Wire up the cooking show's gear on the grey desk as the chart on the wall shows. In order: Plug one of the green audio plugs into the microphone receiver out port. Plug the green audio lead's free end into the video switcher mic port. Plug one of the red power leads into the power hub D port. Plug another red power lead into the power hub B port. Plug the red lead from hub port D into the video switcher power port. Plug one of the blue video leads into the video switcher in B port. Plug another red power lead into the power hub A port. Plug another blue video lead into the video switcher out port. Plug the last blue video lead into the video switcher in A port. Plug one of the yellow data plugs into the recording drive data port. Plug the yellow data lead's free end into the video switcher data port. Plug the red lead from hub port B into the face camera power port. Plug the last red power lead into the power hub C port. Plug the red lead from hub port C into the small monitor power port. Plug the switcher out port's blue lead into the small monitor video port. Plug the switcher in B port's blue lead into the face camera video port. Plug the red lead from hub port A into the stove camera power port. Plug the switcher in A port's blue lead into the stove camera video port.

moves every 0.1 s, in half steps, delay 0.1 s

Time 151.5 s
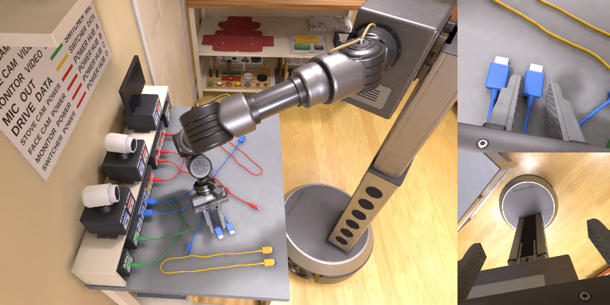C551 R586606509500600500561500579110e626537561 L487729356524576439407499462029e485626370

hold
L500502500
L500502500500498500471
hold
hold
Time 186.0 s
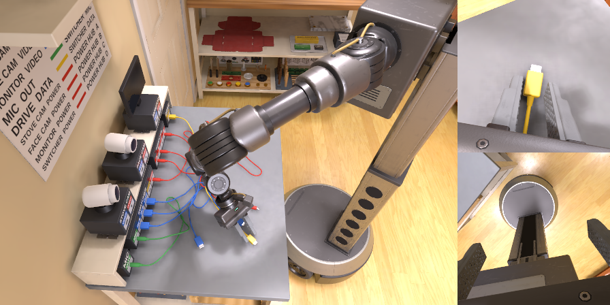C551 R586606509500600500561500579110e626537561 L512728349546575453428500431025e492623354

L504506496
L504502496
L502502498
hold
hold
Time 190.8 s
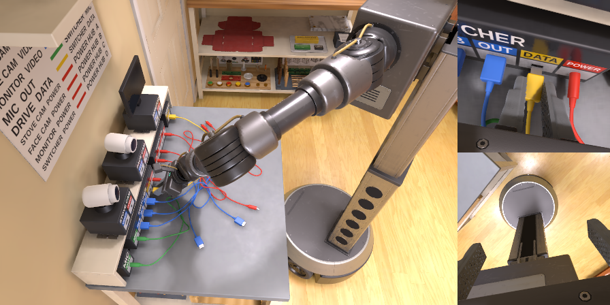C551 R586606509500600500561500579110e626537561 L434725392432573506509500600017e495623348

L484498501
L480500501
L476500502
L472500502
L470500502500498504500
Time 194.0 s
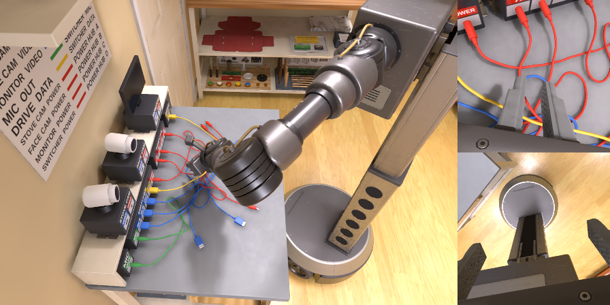C551 R586606509500600500561500579110e626537561 L466711412450574545567500574018e506616333

L567500559500552500500
L567504561500550500500
L565510563498548498500
L558516558498542498500
L548522551500532498500
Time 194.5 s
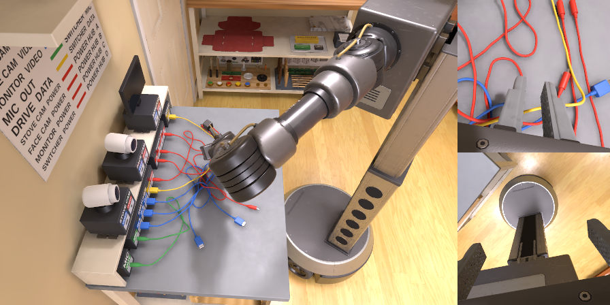C551 R586606509500600500561500579110e626537561 L482712427473575561592500539018e503618337

L535524537500522498500
L520524525500514500500e480514530
L509518511e486506521
hold
hold
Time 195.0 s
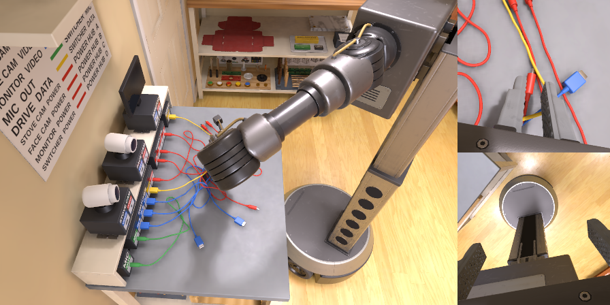C551 R586606509500600500561500579110e626537561 L492718437489575565599500517018e497623346

hold
L500500500
L498508500
L496520502
L496528504
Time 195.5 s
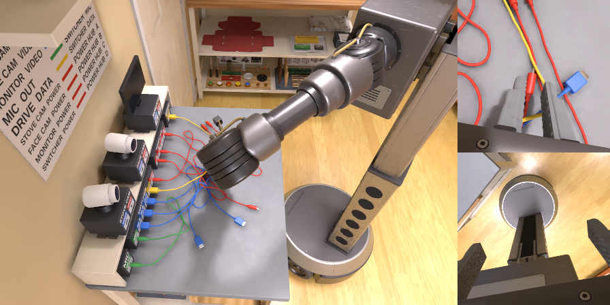C551 R586606509500600500561500579110e626537561 L491719437489575565598500517018e497623346

L498534504500502500500
L500534504
L500528504
L500522504
L500516504
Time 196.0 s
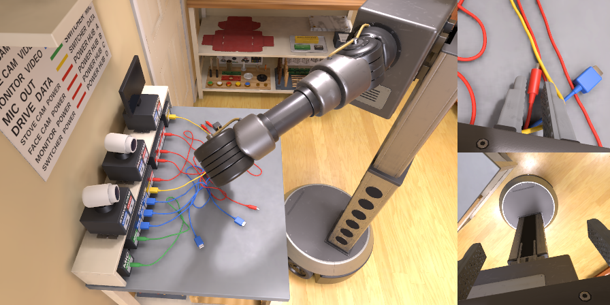C551 R586606509500600500561500579110e626537561 L491727439489576565599500516018e495628351

L500510504
L498504506
L498502506
L498500506
hold
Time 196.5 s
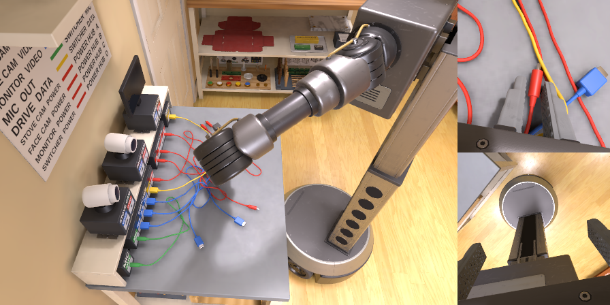C551 R586606509500600500561500579110e626537561 L491730440489576565599500516018e494630353

hold
hold
L500500504
L502500506500500500482
hold
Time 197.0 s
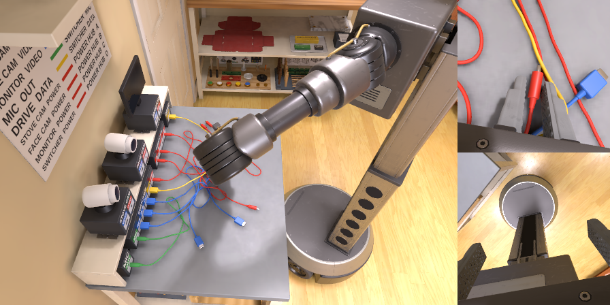C551 R586606509500600500561500579110e626537561 L491730441489575565599500516018e494630353

hold
hold
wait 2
L498484498
L496464496500498500500
L489446491500488500500
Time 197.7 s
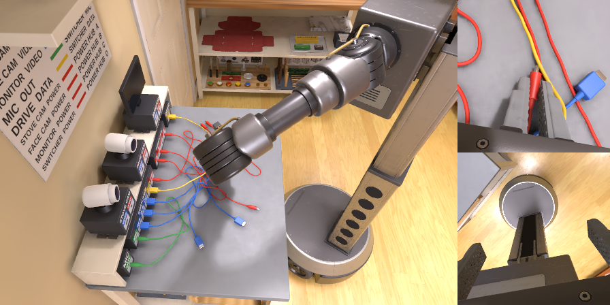C551 R586606509500600500561500579110e626537561 L491728441489576565599500516011e494629353

L483434481500478500500
L470428472500466500500
L459428465502456500500
L453434457502452500500
L448442454500450502500
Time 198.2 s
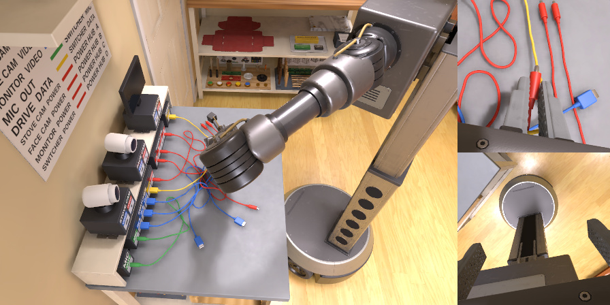C551 R586606509500600500561500579110e626537561 L484711435474575560591500540011e499620342

L444450454500448502500
L442458454500448502500
L438464452500448502500
L436470451500448500500
L432474451500446500500
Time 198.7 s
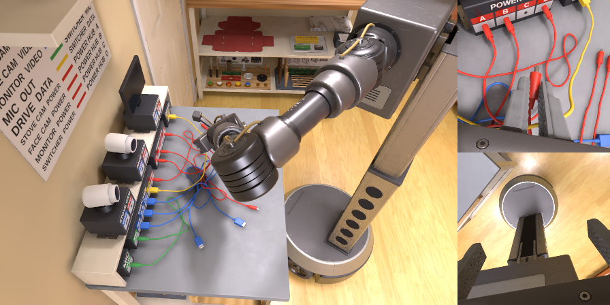C551 R586606509500600500561500579110e626537561 L469698422448574542562500578011e505615335

L428478451500448502500
L422484454498450502500e468490534
L420494456498454500500e463490539
L425504466498464500500
L436512475498474500500
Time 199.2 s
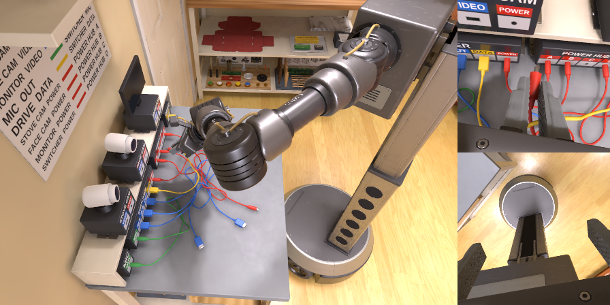C551 R586606509500600500561500579110e626537561 L449693409434574514520499598011e500612340

L455516485498486500500
L471514494
L486508499
hold
hold
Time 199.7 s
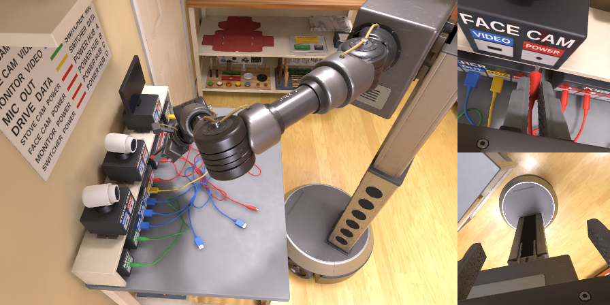C551 R586606509500600500561500579110e626537561 L437696405433574505508500600011e496613345

hold
hold
hold
L500500500
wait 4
L496500500500500502500
L492500501502500504500
L488500501
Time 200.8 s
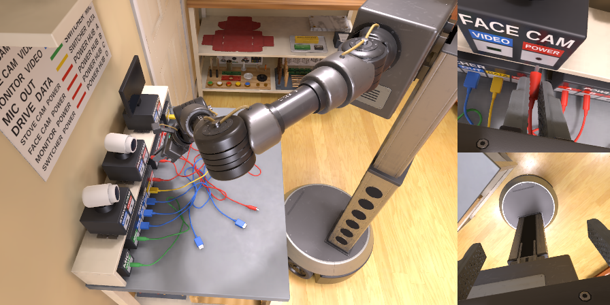C551 R586606509500600500561500579110e626537561 L437696405432573505508500600011e496613345

L488500501500500502500
L488500503
L486498501
L480500501
L476500502
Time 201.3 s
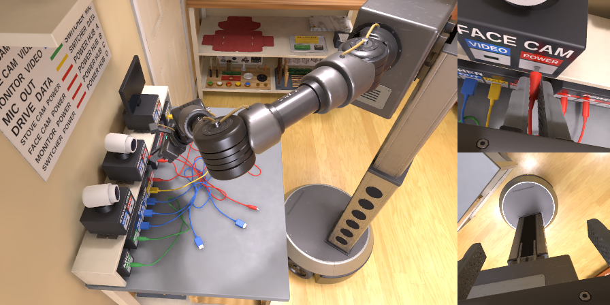C551 R587606509500600500561500579110e626537561 L435696406432573505508500600011e495614346

L474500502
L470500502
L472500502
L480500501
L488500501
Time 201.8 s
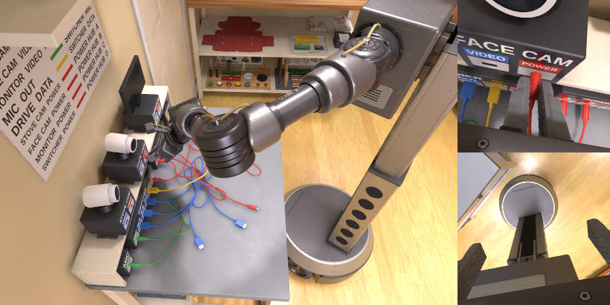C551 R587606509499600500561500579110e626537561 L433696406433574505508500600011e495614347

L496500500
L500500500
L502500500
hold
hold
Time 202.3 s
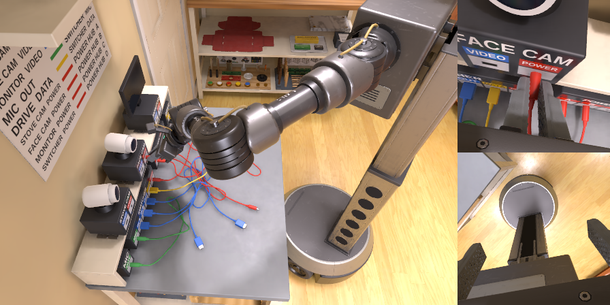C551 R586606509500600500561500579110e626537561 L433696406431572505508500600011e495614346

hold
hold
hold
hold
hold
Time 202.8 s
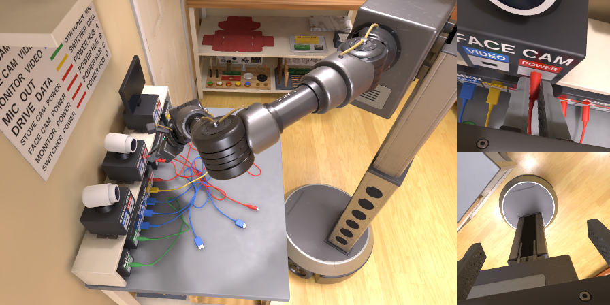C551 R586606509500600500561500579110e626537561 L433696406431572505508500600011e495614346

hold
L502500500500500500510
L502500500500500500508
hold
hold
L502496502
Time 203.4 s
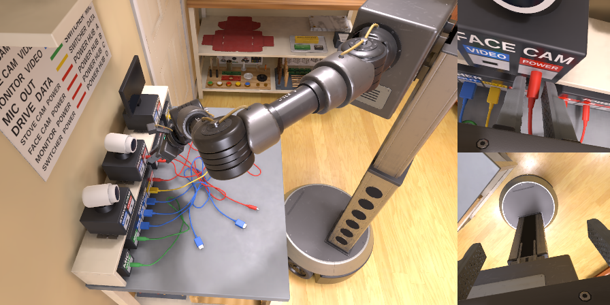C551 R586606509500600500561500579110e626537561 L433696406431572505508500600019e495614346

L514488503
L529480508
L546480525500506500500
L560484546500512498497
L567498567500520498500e484500525
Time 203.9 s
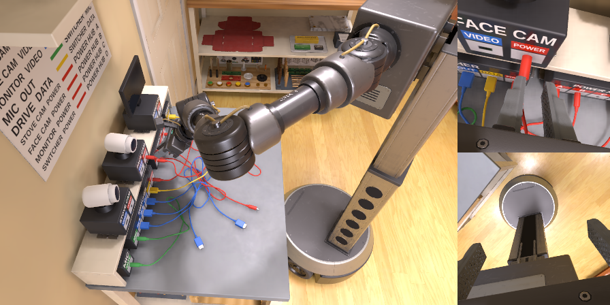C551 R586606509500600500561500579110e626537561 L441693409431572508511500599019e496613345

L570512583500528498500e478504534
L565524589498534498500e479514538
L561532588498536498500e481520536
L557538588500538498500e485524537
L553540588500538498500
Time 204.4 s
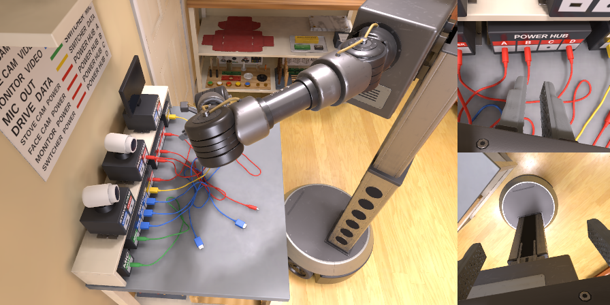C551 R586606509500600500561500579110e626537561 L458698432437574525538501592016e490616354

L551544588500538498500
L549546589500538496500
L545552587500536498500
L540556583500532498500
L531554570500526498500
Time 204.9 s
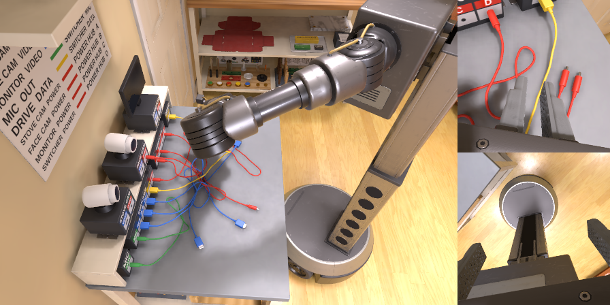C551 R586606509500600500561500579110e626537561 L472711456451575544567501574016e486625367

L522550556502520500500e494532549
L513542535502512500500e497524534
L503530518500506500500
L500516506
hold
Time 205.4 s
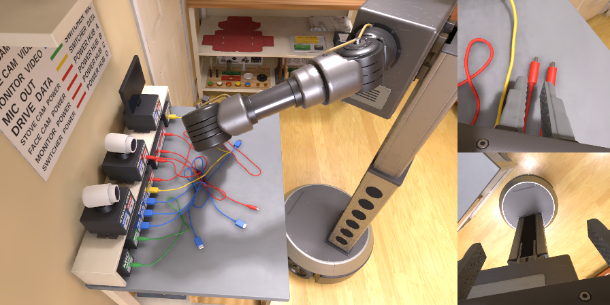C551 R586606509500600500561500579110e626537561 L476722467458576550576500565016e484634379

hold
L493512509
L485524517500498500500
L485526519
L489520515
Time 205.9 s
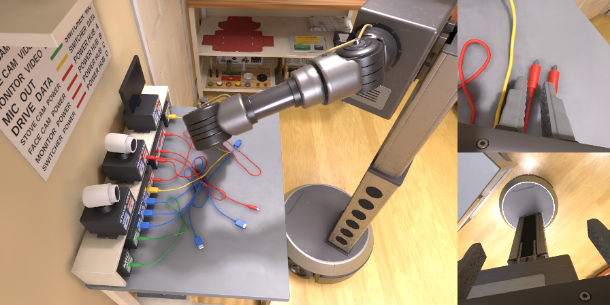C551 R587606509500600500561500579110e626537561 L474726469457575550576500565016e484636381

L493516511
L492512507
L494508504
L496506504
hold
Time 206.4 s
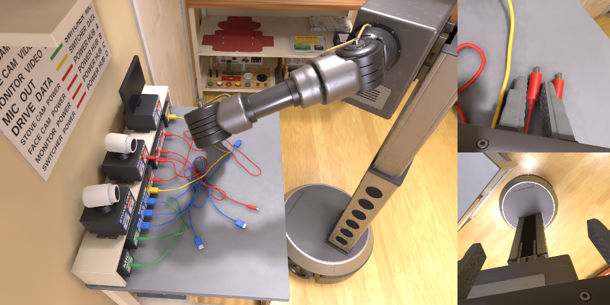C551 R586606509500600500561500579110e626537561 L472729471457575550576500565016e485638385

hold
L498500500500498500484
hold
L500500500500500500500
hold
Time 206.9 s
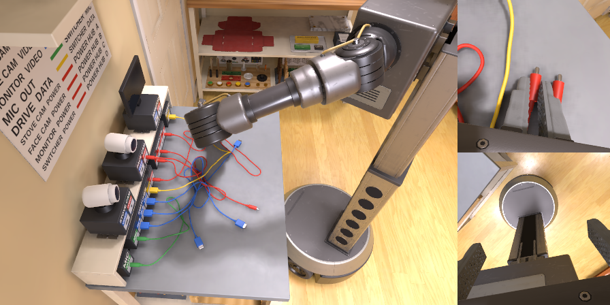C551 R586606509500600500561500579110e626537561 L471730472457575550575500566010e485639385

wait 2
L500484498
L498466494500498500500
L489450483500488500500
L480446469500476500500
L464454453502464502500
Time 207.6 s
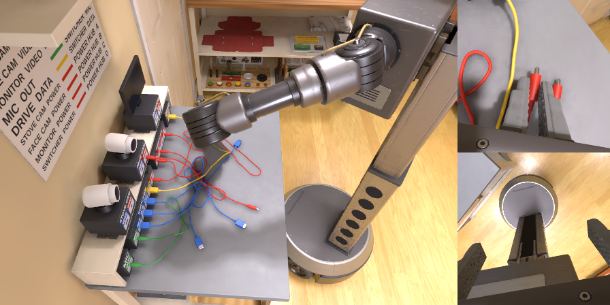C551 R586606509500600500561500579110e626537561 L470723470455575548573500569011e484635383

L453470439500454502500e499482486
L445486438500448502500e498492500
L439500440500448502500e499502510
L436514443500448502500e500512520
L434524451500452502500
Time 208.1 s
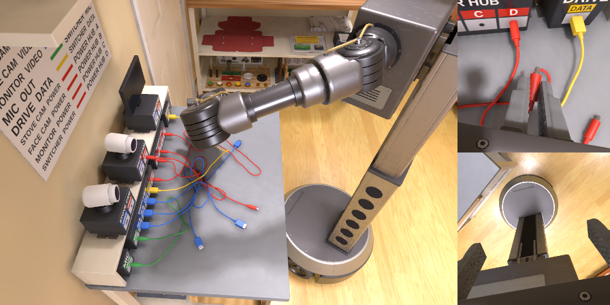C551 R586606509500600500561500579110e626537561 L457716455438574526539499592010e484631379

L439530462498460502500
L446532474498470502500
L459528487500484500500
L472520496
L486510501
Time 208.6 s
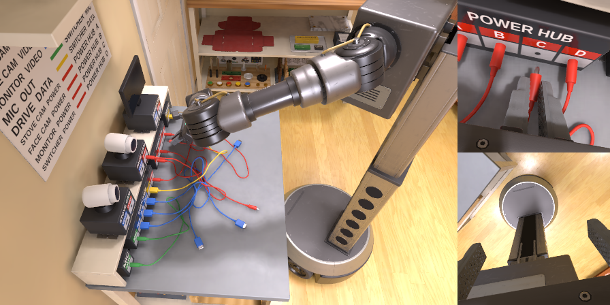C551 R586606509500600500561500579110e626537561 L442724446433574505508500600010e484636385

hold
hold
hold
hold
hold
L494498500500498496500
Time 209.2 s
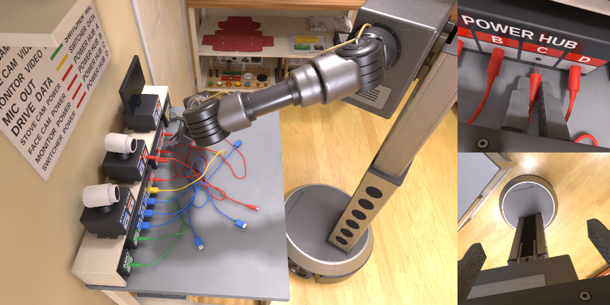C551 R586606509500600500561500579110e626537561 L440725446433574506508500600010e484637386

L490498501499498490500
L488498501
L488500499
L486500501
L486498501
